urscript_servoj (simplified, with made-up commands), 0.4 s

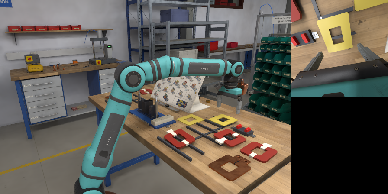R joints 31 18 77 0 85 -14, 731 -403 73, 0 1 -100, 30 95 1, 110. Base. Camera -354 -732 495, 72 62 -31, 64 -77 -3
servoj([0.5421, 0.3182, 1.3507, 0.0042, 1.4750, -0.2373])
rq_move(0)
set_base([0.000, 0.000, 0.0000])

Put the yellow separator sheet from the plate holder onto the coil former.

servoj([0.5426, 0.3232, 1.3609, 0.0016, 1.4547, -0.2489])
set_base([0.000, 0.000, -0.0002])
